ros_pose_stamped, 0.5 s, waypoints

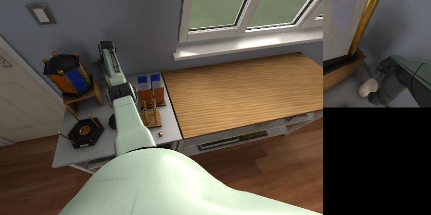R 880 234 851, 0 0 -100, 85 53 0, 60, tips 19 17 149, 31 96 150, 8 96 150, -13 48 80. Base. Camera 101 -13 1467, 56 -10 -82, -18 -98 0
pose: {position: {x: 0.8800, y: 0.2340, z: 0.8509}, orientation: {x: -0.483, y: -0.876, z: 0.001, w: 0.001}}
gripper: {position: 0.0602}
thumb: {thumb_x: 0.0195, thumb_y: 0.0167, thumb_z: 0.1487}
index: {index_x: 0.0308, index_y: 0.0959, index_z: 0.1500}
middle: {middle_x: 0.0079, middle_y: 0.0961, middle_z: 0.1501}
ring: {ring_x: -0.0135, ring_y: 0.0485, ring_z: 0.0803}
base: {forward: 0.0000, left: 0.0000, turn_left: 0.000}

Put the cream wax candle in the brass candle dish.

pose: {position: {x: 0.8804, y: 0.2344, z: 0.8170}, orientation: {x: -0.482, y: -0.876, z: 0.001, w: 0.001}}
gripper: {position: 0.0604}
thumb: {thumb_x: 0.0195, thumb_y: 0.0160, thumb_z: 0.1487}
index: {index_x: 0.0306, index_y: 0.0954, index_z: 0.1500}
middle: {middle_x: 0.0080, middle_y: 0.0955, middle_z: 0.1501}
ring: {ring_x: -0.0135, ring_y: 0.0492, ring_z: 0.0798}
